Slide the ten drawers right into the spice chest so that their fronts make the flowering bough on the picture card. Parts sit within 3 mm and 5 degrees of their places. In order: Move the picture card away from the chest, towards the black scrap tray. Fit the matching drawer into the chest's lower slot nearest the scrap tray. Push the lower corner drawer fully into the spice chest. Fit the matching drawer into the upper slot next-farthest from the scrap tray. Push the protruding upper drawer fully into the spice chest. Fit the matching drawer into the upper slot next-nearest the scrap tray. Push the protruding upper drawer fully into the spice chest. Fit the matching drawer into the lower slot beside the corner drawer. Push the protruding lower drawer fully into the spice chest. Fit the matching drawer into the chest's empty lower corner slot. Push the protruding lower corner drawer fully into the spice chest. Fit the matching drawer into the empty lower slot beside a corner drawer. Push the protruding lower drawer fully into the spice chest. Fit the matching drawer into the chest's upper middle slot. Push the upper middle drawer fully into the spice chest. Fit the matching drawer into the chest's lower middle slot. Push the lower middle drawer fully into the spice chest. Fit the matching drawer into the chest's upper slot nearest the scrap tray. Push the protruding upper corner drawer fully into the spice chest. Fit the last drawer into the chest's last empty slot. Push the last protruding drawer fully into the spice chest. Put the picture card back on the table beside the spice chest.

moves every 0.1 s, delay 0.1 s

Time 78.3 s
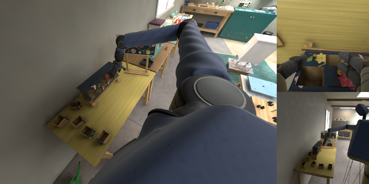C553 R440665428470594516453500412080t500448677i515550678m485550678e570557408

R494505455
R483507448500499500500e483504505
R477508445e473506506
R477508444500499500500e471509506
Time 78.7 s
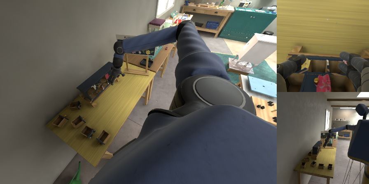C553 R436667409469594516453500412082t500447677i515551678m485552678e567559409

R479508442e469509506
R482508442500499501500e470509505
R482508441e465512504
R481507442500498501500e462512503
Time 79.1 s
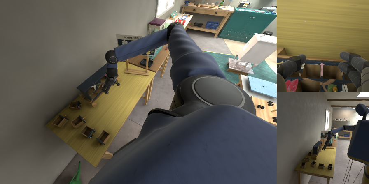C553 R428671385468593517454500411082t500447677i515551678m485552678e553562412

R480507442e457512502
R479508443e452512501
R479508443500499500500e447512498
R479508443500498500500e445513495
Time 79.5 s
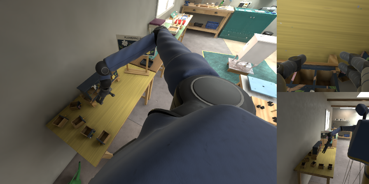C553 R419675361467593516456500410082t500447677i515552678m485552678e532567413

R480509443500498500500e443514492
R480510443500499501500e441514488
R480510442500499501500
R480509442
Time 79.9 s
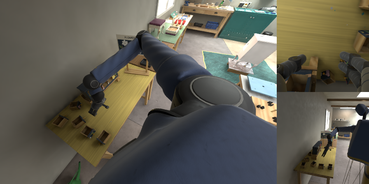C553 R410679337466593516457500410082t500447677i515552678m485552678e505572409

R480508442501499500500
R480506443e434511472
R481506444500499500500e438506469
R483509452500499500500e444494471
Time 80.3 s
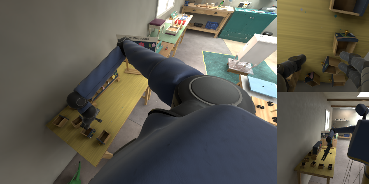C553 R402683313465592516459500409082t500447677i515552678m485552678e475578398

R487514462e450483473
R493516477e467482482
R497515489e488495493
R500508497
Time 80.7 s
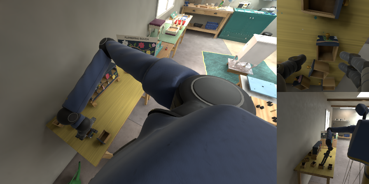C553 R397690301465592516459500409082t500447677i515552678m485552678e453573386

R501502499
R500499499500499501500
hold
R500499498500500500500
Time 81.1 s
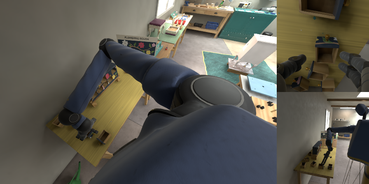C553 R397691300464592515460500408082t500447677i515552678m485552678e452574385

hold
R500500499
R499506497
R499514494500499500500
